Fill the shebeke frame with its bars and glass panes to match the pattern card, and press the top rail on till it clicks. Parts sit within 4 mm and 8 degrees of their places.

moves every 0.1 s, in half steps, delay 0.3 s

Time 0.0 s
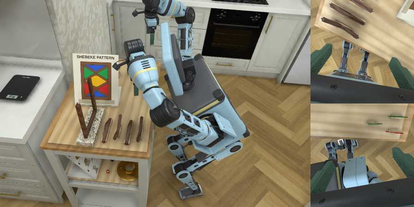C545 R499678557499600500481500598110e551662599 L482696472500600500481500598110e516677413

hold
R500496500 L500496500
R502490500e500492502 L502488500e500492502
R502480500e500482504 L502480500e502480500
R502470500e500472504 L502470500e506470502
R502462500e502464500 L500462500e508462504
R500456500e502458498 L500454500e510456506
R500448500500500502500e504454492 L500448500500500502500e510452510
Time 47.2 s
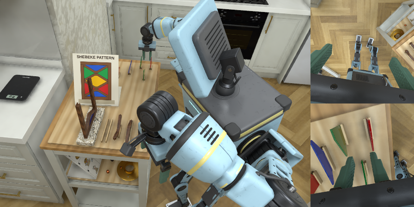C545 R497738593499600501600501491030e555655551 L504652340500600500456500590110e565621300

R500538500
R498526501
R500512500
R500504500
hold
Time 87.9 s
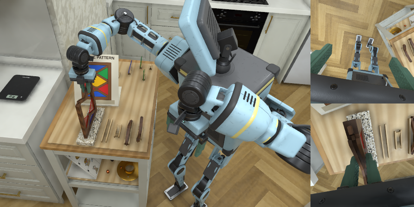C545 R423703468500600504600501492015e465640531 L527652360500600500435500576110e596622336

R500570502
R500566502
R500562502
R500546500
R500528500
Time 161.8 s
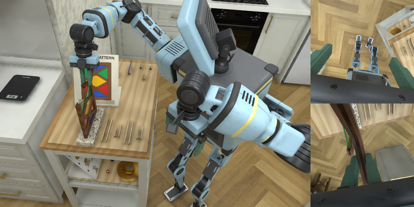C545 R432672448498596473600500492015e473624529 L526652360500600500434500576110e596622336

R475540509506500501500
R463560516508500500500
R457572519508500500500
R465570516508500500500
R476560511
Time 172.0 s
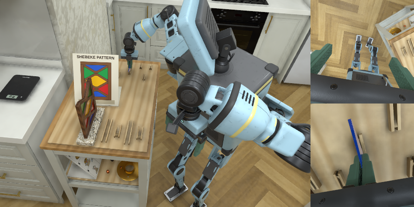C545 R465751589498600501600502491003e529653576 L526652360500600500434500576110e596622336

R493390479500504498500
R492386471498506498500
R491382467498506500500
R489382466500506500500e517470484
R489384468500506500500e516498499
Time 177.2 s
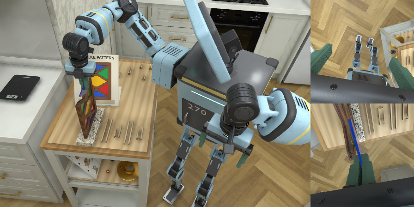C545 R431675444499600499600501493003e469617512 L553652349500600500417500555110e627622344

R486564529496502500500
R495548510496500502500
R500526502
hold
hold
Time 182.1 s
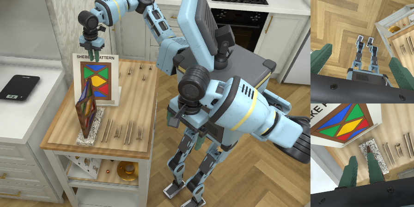C545 R430683511498600499593501464020e490624555 L525652368500600500435500576110e597622342

B494494451
B496496464
B497498477
hold
hold
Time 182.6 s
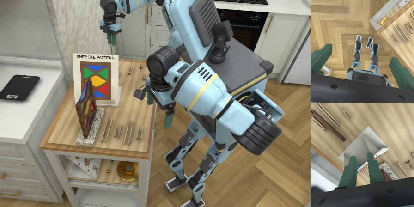C545 R447682549498600499583501444020e516624579 L507652388500600500454500589110e570622348

hold
hold
hold
hold
hold
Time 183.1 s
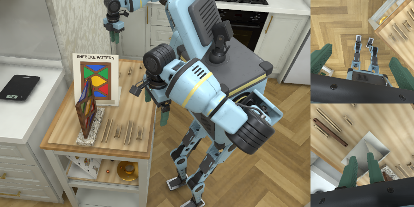C545 R449682553498600500582501442020e521624582 L506652390500600500457500590110e566622349

hold
R492478493500492500510
R483454484500482500500
R474428475500474500500
R466408468500466500500
R461394464500462500500
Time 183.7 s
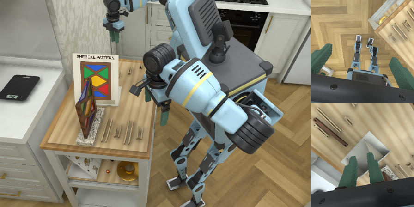C545 R449681552498600500583501444025e521623582 L506652390500600500457500590110e566622349

R460392462500460500500
R459400460500460500500
R457412461500462500500
R461440464500470500500
R469470471500478500500
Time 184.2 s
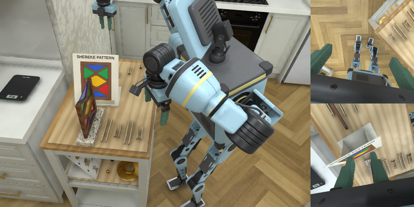C545 R439655543498600500596501474030e511616570 L506652390500600500457500590110e566622349

R484490486
R495496498
R501498502501500502500
hold
R500500500500500500500
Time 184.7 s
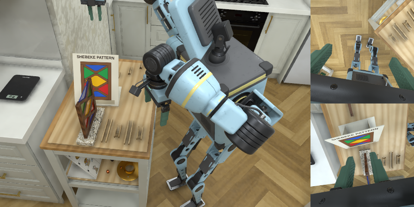C545 R431641535499600499600501498030e502612555 L505653390500600500457500590110e566622349

hold
R498504501
R497522511
R493544522
R490568532
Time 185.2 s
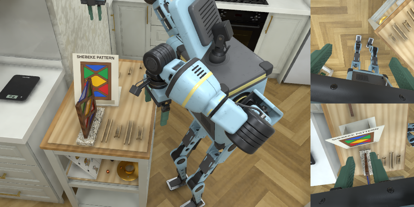C545 R431641535499600499600501498030e502612555 L506652390500600500457500590110e566622349

R487584540
R485594546e501532540
R485594546e499534537
R487594545
R487594545
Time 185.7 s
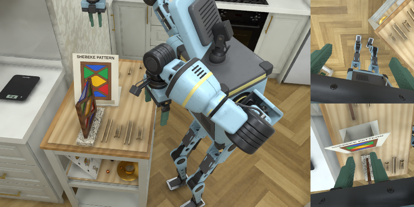C545 R429655542499600500600501498030e502618563 L506652390500600500457500590110e566622349

R485596546
R485596544
R486596543500502500500
R487594545
R485594546
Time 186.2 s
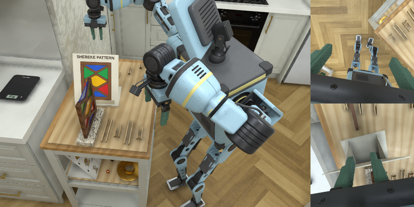C545 R424681554499600499600501498030e500629573 L506652390500600500457500590110e566622349

R485594546
R487594545
R487594545
R486592543
R487586540
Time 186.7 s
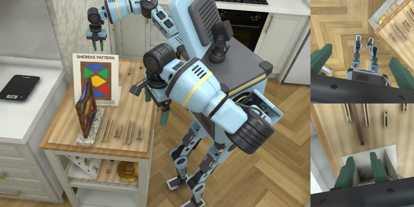C545 R420708567499600499600501497030e497642578 L506652390500600500457500590110e566622349

R490568532
R491546522
R495522512
hold
hold
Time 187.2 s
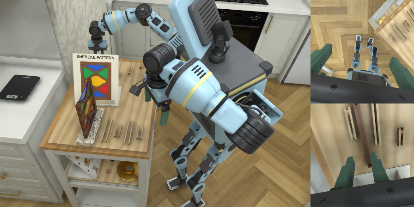C545 R417732578499600499600501497030e491654578 L505652390500600500457500590110e566622349

hold
hold
hold
R499502498
hold
hold
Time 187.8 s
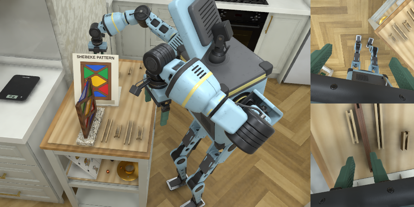C545 R416735580498600499600502497030e490655578 L506652390500600500457500590110e566622349

hold
R506516490500500500496
R513534482
R514546484
R510552488
R504558495
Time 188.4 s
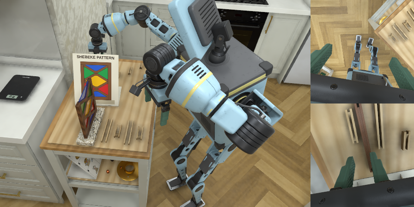C545 R416736578498600499600502497029e490655578 L506652390500600500457500590110e566622349

R502558499
R500552500
R500546500
R500534500
R500524500
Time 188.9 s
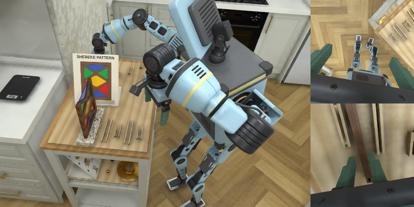C545 R419751576499600499600501497026e488660576 L506652390500600500457500590110e566622349

R498514501
hold
hold
R502500499500500500474
hold
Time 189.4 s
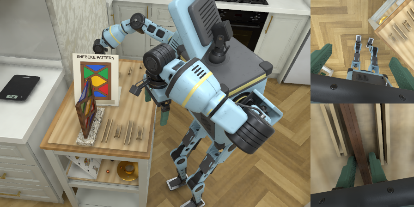C545 R418760576499600499600501497026e485664574 L506652390500600500457500590110e566622349

hold
hold
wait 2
R500486500
R500470500
R500460500
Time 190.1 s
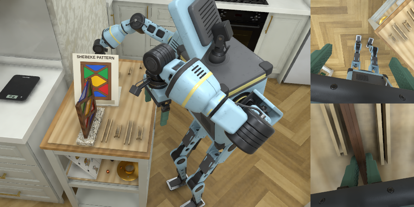C545 R418760576499600499600501497015e485664574 L506652390500600500457500590110e566622349

R501454502e510474506
R500444500e515468508
R499436498e518474513
R500448500
R500464500
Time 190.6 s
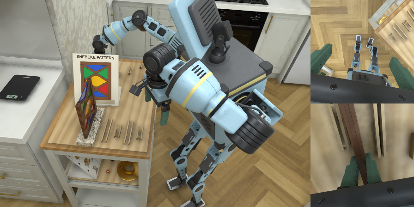C545 R419752576498600499600502497015e487660576 L506652390500600500457500590110e566622349

R500482500
R500496500
hold
hold
R500480500
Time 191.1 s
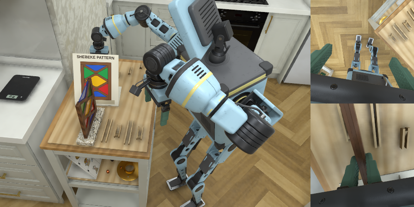C545 R418740576498600499600501497015e491655578 L506652390500600500457500590110e566622349

R500458500
R500434500
R502418499
R500408500
R500406500
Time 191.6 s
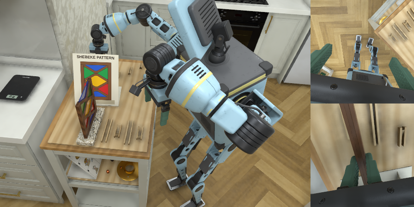C545 R418735576498600499600502497015e492654579 L505652390500600500457500590110e566622349

R500406500
R499406498
R499406498e505460484
R500406500e503458480
R500410500
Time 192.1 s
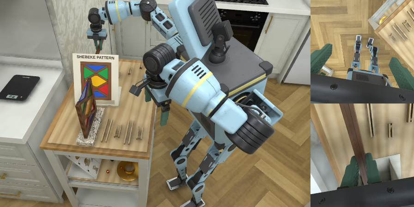C545 R419710576498600500600502497015e496645580 L506652390500600500457500590110e566622349

R500418500
R500436500
R500458500
R500480500
R500494500
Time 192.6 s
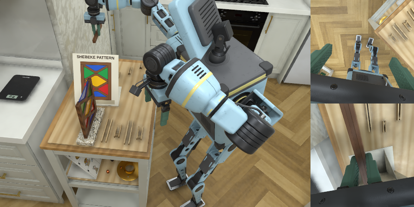C545 R419684576498600499600502497015e497635575 L506652390500600500457500590110e566622349

hold
hold
B502502504
B506508515
B512516530
B517524543
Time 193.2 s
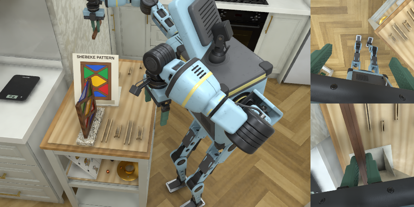C545 R419679576499600499600501497015e497633573 L506652390500600500457500590110e566622349

B521529551
R499498492503500501500 B522531553
B520529551
B516524543
B512517531
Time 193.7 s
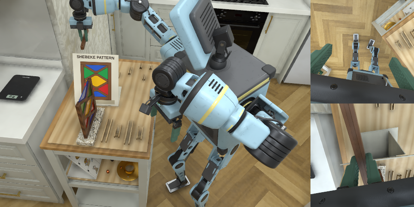C545 R407680549499600499600501508015e482633550 L512652374500600500448500585110e579622336

B506508516
R499502506
hold
hold
hold
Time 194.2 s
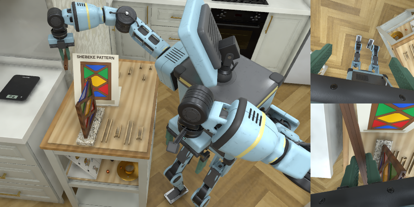C545 R394679503498600500597502523015e469633521 L526653346499600500435499576110e595622323

hold
hold
hold
hold
hold
